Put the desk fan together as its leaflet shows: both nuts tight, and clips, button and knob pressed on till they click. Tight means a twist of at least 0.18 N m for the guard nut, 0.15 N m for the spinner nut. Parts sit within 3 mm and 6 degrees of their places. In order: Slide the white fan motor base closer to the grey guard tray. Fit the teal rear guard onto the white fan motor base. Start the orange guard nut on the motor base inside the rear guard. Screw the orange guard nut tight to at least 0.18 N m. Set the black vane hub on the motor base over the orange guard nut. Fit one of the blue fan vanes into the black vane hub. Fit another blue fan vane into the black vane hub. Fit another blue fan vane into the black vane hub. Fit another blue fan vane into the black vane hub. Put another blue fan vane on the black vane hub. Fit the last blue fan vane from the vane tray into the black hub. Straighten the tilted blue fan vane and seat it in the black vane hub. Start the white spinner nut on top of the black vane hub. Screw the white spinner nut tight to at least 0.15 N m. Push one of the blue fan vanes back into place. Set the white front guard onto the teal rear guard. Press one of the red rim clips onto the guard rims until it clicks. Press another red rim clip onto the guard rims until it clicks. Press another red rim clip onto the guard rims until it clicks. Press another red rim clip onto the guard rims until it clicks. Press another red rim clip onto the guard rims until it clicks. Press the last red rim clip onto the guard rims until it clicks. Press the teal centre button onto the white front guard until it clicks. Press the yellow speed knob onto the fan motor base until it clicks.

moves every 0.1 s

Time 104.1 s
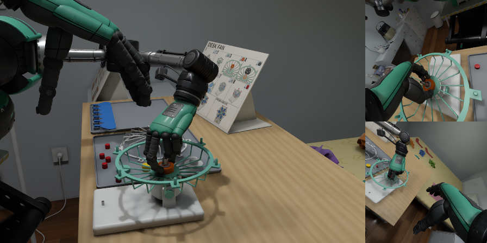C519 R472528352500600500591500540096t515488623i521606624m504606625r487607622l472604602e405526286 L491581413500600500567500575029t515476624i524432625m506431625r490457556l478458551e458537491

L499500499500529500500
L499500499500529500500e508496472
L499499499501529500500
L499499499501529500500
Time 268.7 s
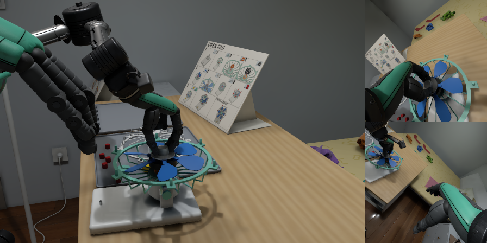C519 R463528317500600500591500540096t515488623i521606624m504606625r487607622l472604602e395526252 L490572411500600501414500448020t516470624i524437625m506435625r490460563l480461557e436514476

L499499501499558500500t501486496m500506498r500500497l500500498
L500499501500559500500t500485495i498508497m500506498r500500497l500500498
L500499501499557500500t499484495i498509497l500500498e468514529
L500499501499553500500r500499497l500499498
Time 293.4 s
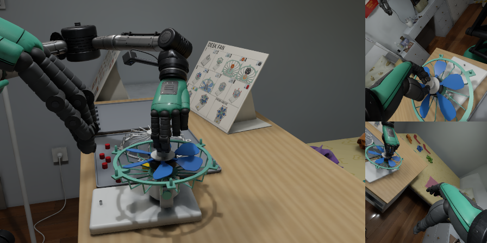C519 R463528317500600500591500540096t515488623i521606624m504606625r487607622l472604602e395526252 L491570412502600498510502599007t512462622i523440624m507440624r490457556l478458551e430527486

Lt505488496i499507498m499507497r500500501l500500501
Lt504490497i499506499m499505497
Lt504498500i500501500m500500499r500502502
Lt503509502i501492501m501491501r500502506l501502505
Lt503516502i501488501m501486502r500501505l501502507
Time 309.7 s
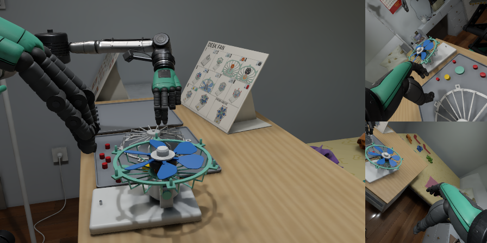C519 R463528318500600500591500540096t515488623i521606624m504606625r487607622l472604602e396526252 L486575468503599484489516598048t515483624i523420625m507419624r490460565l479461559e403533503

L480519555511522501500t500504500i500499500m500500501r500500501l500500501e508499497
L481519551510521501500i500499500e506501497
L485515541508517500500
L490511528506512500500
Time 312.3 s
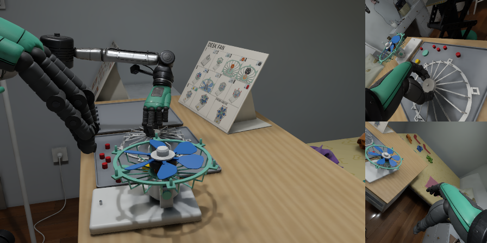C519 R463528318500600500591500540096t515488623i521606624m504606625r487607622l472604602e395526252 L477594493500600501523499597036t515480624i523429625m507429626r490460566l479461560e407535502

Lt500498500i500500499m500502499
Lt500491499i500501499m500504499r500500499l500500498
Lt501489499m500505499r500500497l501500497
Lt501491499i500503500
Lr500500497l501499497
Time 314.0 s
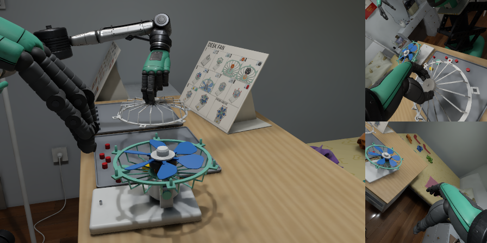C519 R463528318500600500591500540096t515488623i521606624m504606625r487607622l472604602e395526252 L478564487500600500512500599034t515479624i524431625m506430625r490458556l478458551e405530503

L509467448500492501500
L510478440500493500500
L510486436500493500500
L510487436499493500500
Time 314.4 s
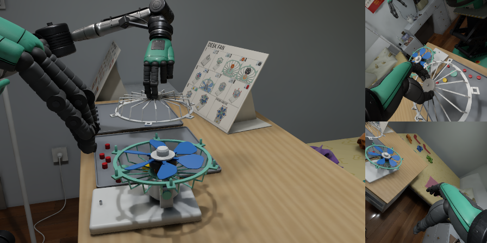C519 R463528318500600500591500540096t515488623i521606624m504606625r487607622l472604602e396526252 L481555462499600501502499600034t515479624i524431625m506430625r490458556l478458551e407527501

L511487435499493500500e517493492
L511487435499493500500e520492490
L511487435499493499500e524492487
L511488435499493499500e525492485
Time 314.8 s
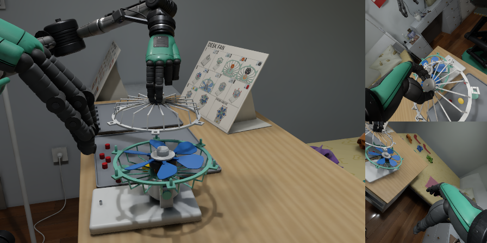C519 R463528318500600500591500540096t515488623i521606624m504606625r487607622l472604602e396526252 L486550435499600500492500600034t515479624i524431625m506430625r490458556l478458551e416524497

L511486435499493499500e526488482
L510491438500493500500
L507512454500493500500
L505532472499493499500
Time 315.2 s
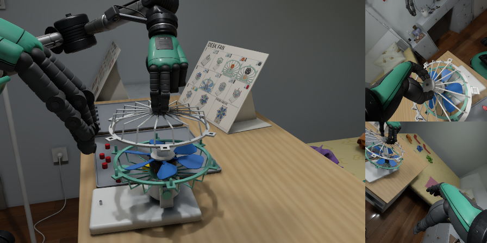C519 R463528317500600500591500540096t515488623i521606624m504606625r487607622l472604602e396526252 L489551413498600501482499598034t515479624i524431625m506430625r490458556l478458551e426521489

L503536489499495499500
L501527498
L500515500
L500505500
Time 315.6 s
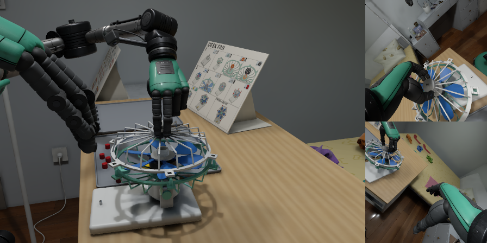C519 R463528318500600500591500540096t515488623i521606624m504606625r487607622l472604602e396526252 L489560411499600500479500598034t516479624i524431625m506430625r490458556l478458551e426525490

hold
hold
hold
L500501500
L501501500
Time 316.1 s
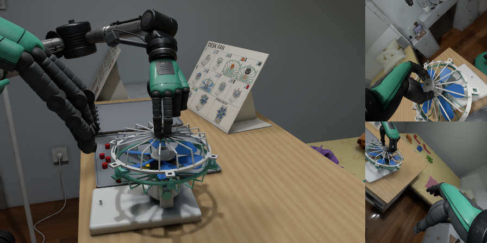C519 R463528318500600500591500540096t515488623i521606624m504606625r487607622l472604602e396526252 L489560411499600500479500598034t516479624i524431625m506430625r490458556l478458551e426525490

L501502500501500499500
hold
L500501500
L500501500
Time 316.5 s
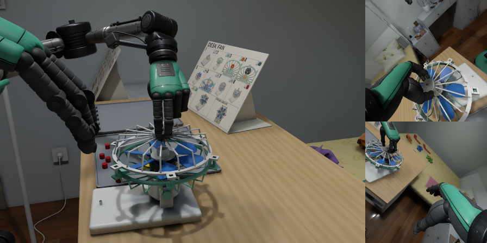C519 R463528318500600500591500540096t515488623i521606624m504606625r487607622l472604602e396526252 L490561411500600500479500598034t516479624i524431625m506430625r490458556l478458551e426525490

hold
L500501500
L500501500
L500501500
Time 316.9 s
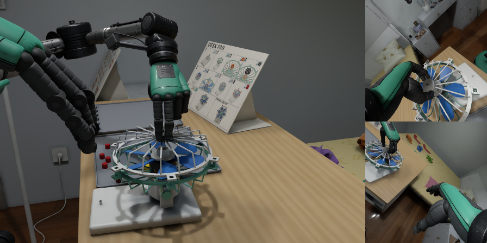C519 R463528318500600500591500540096t515488623i521606624m504606625r487607622l472604602e396526252 L490562411500600500479500598034t516479624i524431625m506430625r490458556l478458551e426525490

L500501500
L499501500
L499501500
L500502500
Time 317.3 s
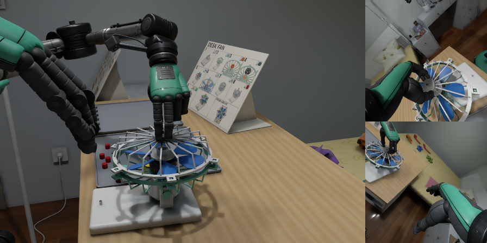C519 R463528318500600500591500540096t515488623i521606624m504606625r487607622l472604602e396526252 L490563411500600500479500598034t516479624i524431625m506430625r490458556l478458551e426526490

L500503500e498497501
L500504500
L499503500
L499503500
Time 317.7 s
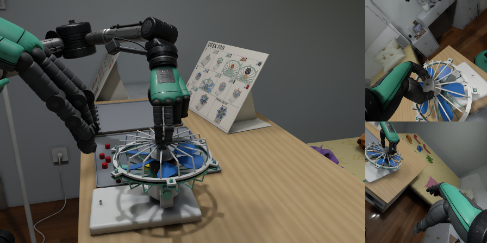C519 R463528318500600500591500540096t515488623i521606624m504606625r487607622l472604602e395526252 L490564411500600501479499598034t516479624i524431625m506430625r490458556l478458551e426525490

L500502500
hold
L500501500
L500501500
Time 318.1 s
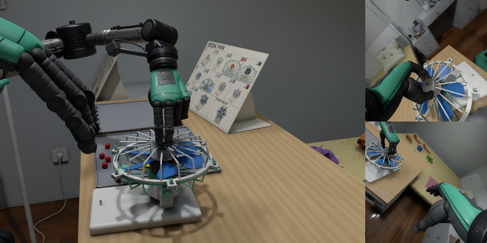C519 R463528318500600500591500540096t515488623i521606624m504606625r487607622l472604602e395526252 L490565411500600500479500598034t516479624i524431625m506430625r490458556l478458551e426526490

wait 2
Lt500494499i499502500m500503499
Lt499500500i500500501m500501500
Lt500501500i500499500m500499500
Lt500502500i500498500m500498500
Lt500502500i500498499m500498500
Lt500503500i500497500m500497500
Lt500505500i500493500m500491500r500500503l501502502
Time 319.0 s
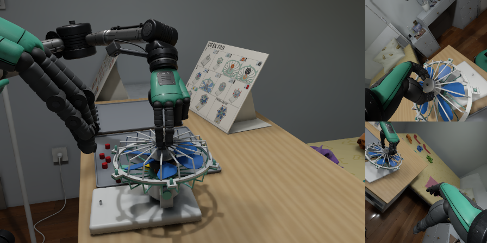C519 R463528318500600500591500540096t515488623i521606624m504606625r487607622l472604602e395526252 L490565411500600500479500598040t515482625i524428625m506428625r490458556l478458551e426526490

Lt500504500m500490500r500501504l501502503
Lt500502500m500491500r500503504l501502506
Li500498500m500497500r500501505
L499496500m500502500
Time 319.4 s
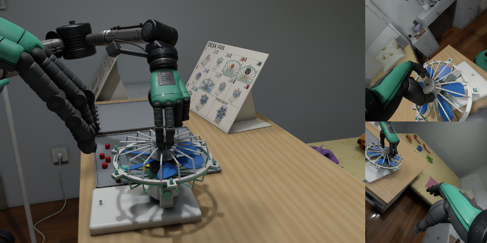C519 R463528318500600500591500540096t515488623i521606624m504606625r487607622l472604602e395526252 L490565411500600501479499598051t515486625i524421625m507418625r490460562l479461557e426526490

L499489500r500500504l500500502
L500480500r500500502l500500502
L500473500r500500502
L500473500
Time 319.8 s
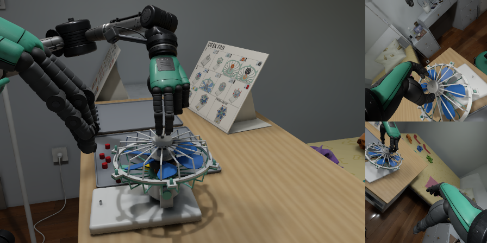C519 R463528318500600500591500540096t515488623i521606624m504606625r487607622l472604602e395526252 L490557411500600500479500598050t515486625i524421625m506420625r490460565l479461559e426524489

L500477500r500500501
L500485500
hold
hold
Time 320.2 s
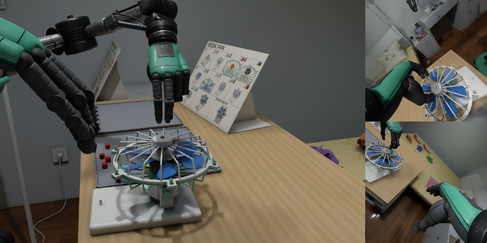C519 R463528318500600500591500540096t515488623i521606624m504606625r487607622l472604602e395526252 L490552411500600500479500598050t515486625i524421625m506420625r490460566l479461559e427522489

hold
Lt500501500i500498501m500501500
Lt500506501i498492502m499510497
Lt500515501i495485501m498529479
Lt500521499i493479498m499534459
Lt500520497i494483497m501522460
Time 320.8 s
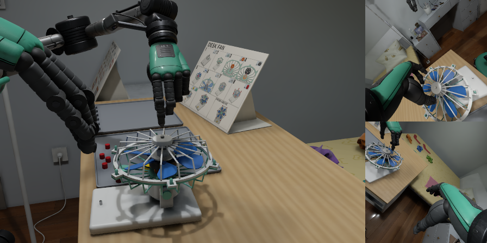C519 R463528318500600500591500540096t515488623i521606624m504606625r487607622l472604602e395526252 L490552411500600500479500598057t515500625i519406626m505449604r490460566l479461559e427522489

Li496489497m501507472
Lt500506499
Lt500502500m501501494
hold
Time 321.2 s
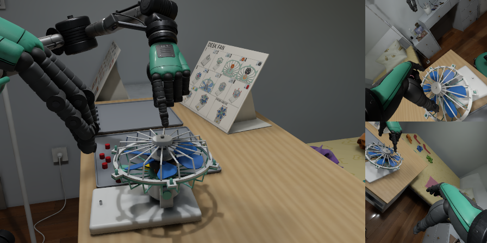C519 R463528318500600500591500540096t515488623i521606624m504606625r487607622l472604602e395526252 L490552411500600500479500598072t515512623i515395624m506456576r490460566l479461559e427522489

hold
hold
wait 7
L500501512500498501500t500497501i500510502
L500503527500495502500t500492501i500515502
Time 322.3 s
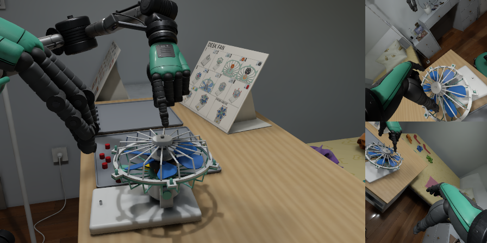C519 R463528317500600500591500540096t515488623i521606624m504606625r487607622l472604602e395526252 L490552413500600501478499598070t515512623i515397624m507456575r490460566l479461559e426522489

L500506546499492503500t500488501i500517501e478504517
L500509559499490504500t500488500i500513500e471504520
L500510565498488504500t500489500i500512500
L500510566498488504500t500488500i500513500
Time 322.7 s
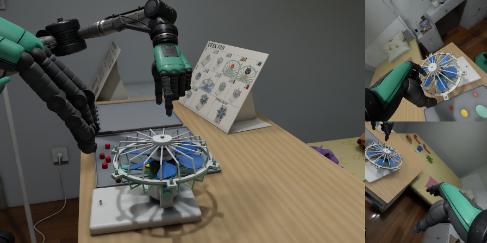C519 R463528318500600500591500540096t515488623i521606624m504606625r487607622l472604602e395526252 L490555435495600498465500594046t515497624i515416625m507456575r490460566l479461559e415525497

L500515565498487504500t500487500i500512500
L501523560498487505500t500488500i500512500
L501539545498486505500t500490500i500510500
L501553526498486505500t500491500i500505500
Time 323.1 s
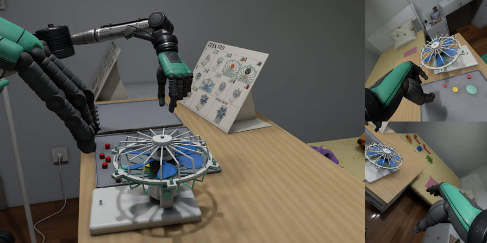C519 R463528318500600500591500540096t515488623i521606624m504606625r487607622l472604602e395526252 L491565459489599493448500585024t515483624i516431625m507456575r490460566l479461559e406529502

L500558502497486504500t500491500i500503500
L500552484497487503500t500501500i500502500
L500533474498489502500t500497499i500507499m500500498r500500499l500500499e500503500
L500514473498492501500t500496500i500501500m499500500r500500501l500500501e503500499
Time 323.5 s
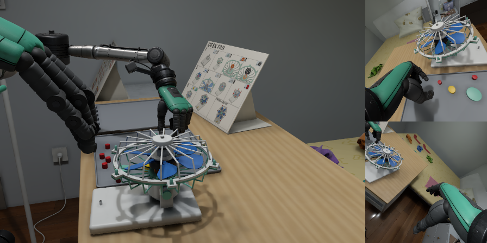C519 R463528318500600500591500540096t515488623i521606624m504606625r487607622l472604602e395526252 L490586456485598487433500574017t515478624i516436625m507456574r490460566l479461559e404533503

L500502482t500495500e501498500
Lt500496500m500500501r500500501l500500501
L500499499500500500500i500502499m500500499l500500499
Li499499500m500500499l501500500
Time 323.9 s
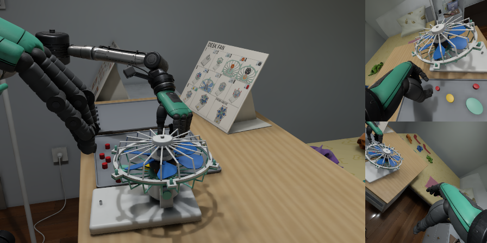C519 R463528318500600500591500540096t515488623i521606624m504606625r487607622l472604602e396526252 L490587451485598485430501572012t515473624i516436625m506456574r490460566l478461560e404533503

hold
L499501500
L498509499
L497518498
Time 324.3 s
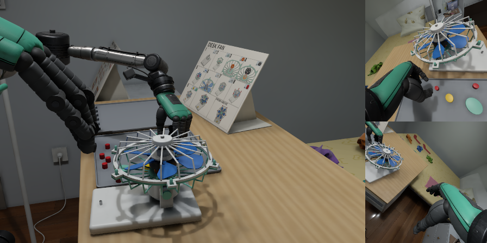C519 R463528318500600500591500540096t515488623i521606624m504606625r487607622l472604602e396526252 L490589451485598485430500572012t515472624i515435625m506456574r490460566l479461560e404533503

L496525497
L496526496
L497522497
L497517498
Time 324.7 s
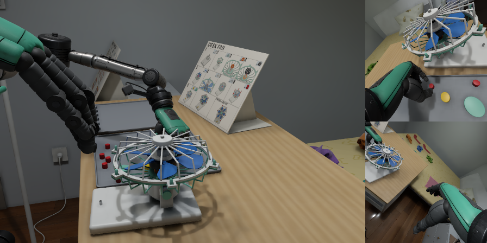C519 R463528318500600500591500540096t515488623i521606624m504606625r487607622l472604602e396526252 L489599450485598485430500572012t515472624i515435625m506456574r490460566l479461560e404535503

L497514498
L498512498
L498507499
hold
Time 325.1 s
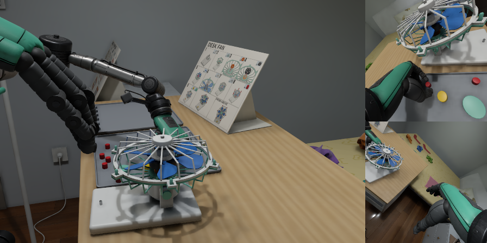C519 R463528318500600500591500540096t515488623i521606624m504606625r487607622l472604602e396526252 L488603449485598485430500572012t515472624i515435625m506456574r490460566l479461560e404536503

L500500500
Lt500498500i500502500
Lt500496500i501505500
L500499500
Lt500496500i501505500m500500501
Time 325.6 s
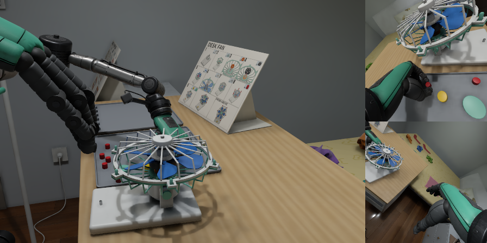C519 R463528318500600500591500540096t515488623i521606624m504606625r487607622l472604602e396526252 L488603449485598485430500572006t515469624i516439625m506456574r490460566l479461560e404536503

Lt500497500i500505500
Lt500496500i500505500
Lt500498499i500503499r500500499l500500499
Lt500493498i501507497m500500497r500500498l500500498
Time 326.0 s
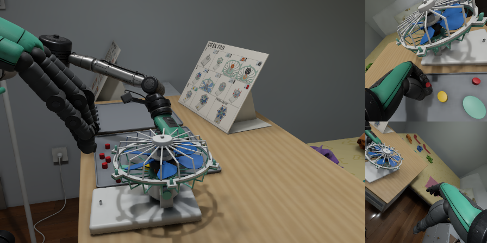C519 R463528318500600500591500540096t515488623i521606624m504606625r487607622l472604602e396526252 L488603449485598485430500572004t515468625i516441626m506456575r490460566l479461560e404536503

Lt501489496i502510495r500500497l500500497
Lm500500497r500500497
Lt501488497i501510497m500500497r500500497l501500497
Lt501489497m500500497r500500497
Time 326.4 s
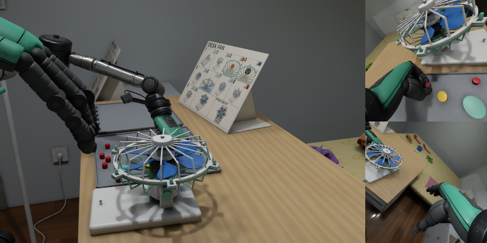C519 R463528318500600500591500540096t515488623i521606624m504606625r487607622l472604602e396526252 L488603449485598485430500572003t515467624i516442625m506456571r490460562l479461556e404536503

Lt501491498i501508498m500500497r500500497l501500498
Lt501495499i501505499m500500497r500500497l500500498
Lt501496499i501504499m500500497
Lm500500497r500499499l500499499
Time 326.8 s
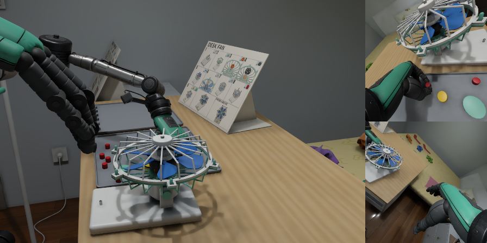C519 R463528318500600500591500540096t515488623i521606624m504606625r487607622l472604602e396526252 L488603449485598485430500572004t515467624i516442626m506456566r491460559l479460554e404536503

Lm500500499
Lr499498500l500499500
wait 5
L500495500
L503490501
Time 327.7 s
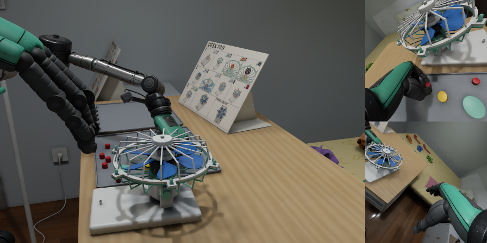C519 R463528318500600500591500540096t515488623i521606624m504606625r487607622l472604602e396526252 L488602449485598485430500572004t515467624i516442626m506456566r490458559l479459554e404536503

L511481501500499500500
L520475500
L533468497500498501500
L543464494501498501500e535490484
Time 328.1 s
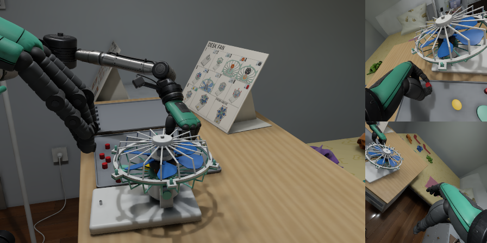C519 R462528318500600500591500540096t515488623i521606624m504606625r487607622l472604602e396526252 L498591449485598485429500570004t515467624i516442626m506456566r490458559l479459554e410535500

L545459489501498501500t501495499i500505498
L540455484501497500500
L525453474501497500500t502494498i501506498
L511453467501497500500i501505499m500500499r500500499l500500499
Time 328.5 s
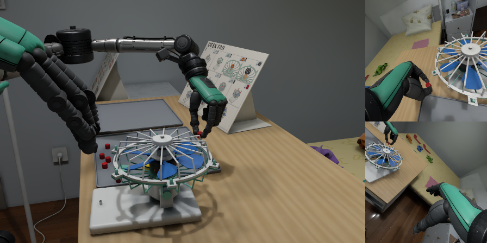C519 R463528318500600500591500540096t515488623i521606624m504606625r487607622l472604602e396526252 L512573440484598485426498568004t516467624i516442625m506456566r490458559l479459554e424529492

L501466467501497500500t501495499i501504499e509484492
L497483472m500500501l501500500
L497502484500499500500i501506498m500500501
L499513494500499500500i500505499r500500501
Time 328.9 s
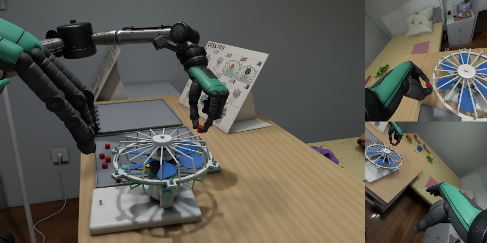C519 R463528317500600500591500540096t515488623i521606624m504606625r487607622l472604602e396526252 L511567430485598486425498566004t516468624i516442626m506456567r490458559l479459553e427525489

L500512500l500500501
hold
hold
hold
L499501500
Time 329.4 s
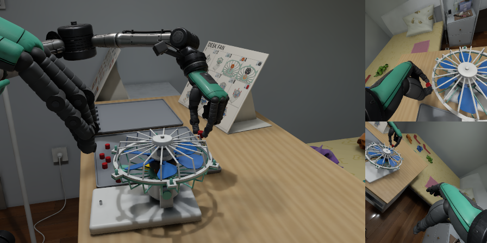C519 R463528318500600500591500540096t515488623i521606624m504606625r487607622l472604602e396526252 L512570430485598486424498565004t516467624i516442626m506456567r490458560l478459554e427526490

L499501500501500498500
L499502500
L499502500501500498500
L500503500
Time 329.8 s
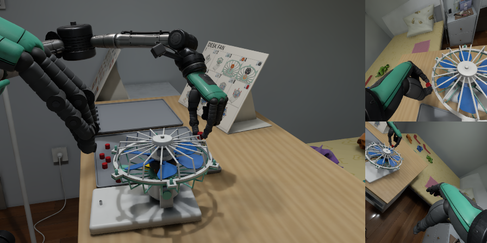C519 R463528318500600500591500540096t515488623i521606624m504606625r487607622l472604602e396526252 L511571430487598487424499565004t516467624i516442626m506456567r490458560l478459554e426526490

hold
L500501500t499496499i501505498
L499501500
L499501500
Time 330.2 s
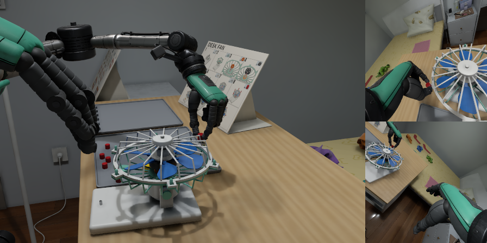C519 R463528318500600500591500540096t515488623i521606624m504606625r487607622l472604602e396526252 L511571430487598487424499565004t515468624i516442626m506456567r490458560l478459554e426527490

L500501500
L500502500
L500502500
L500502500
